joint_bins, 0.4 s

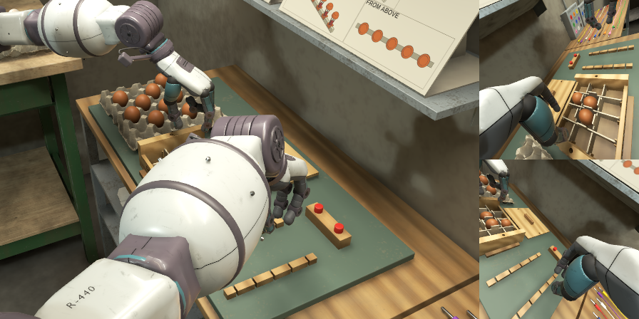R joints 124 75 -99 111 75 -51 24, 718 -382 174, 0 0 -100, 96 29 0, 19, tips 21 38 153, 30 78 155, 6 77 155. L joints 97 36 -68 100 66 -65 13, 781 19 136, 0 0 -100, -70 72 0, 26, tips 21 -26 154, 22 -90 155, 9 -54 91. Torso joints 418. Base. Camera 258 -919 801, 47 66 -58, 83 -56 2

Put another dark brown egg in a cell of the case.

128 128 128 128 128 128 128 42 128 128 128 128 128 128 128 128 128 120 157 133 150 102 119 182 55 128 128 128 128 128 128 127 128 129 128 128 128 128
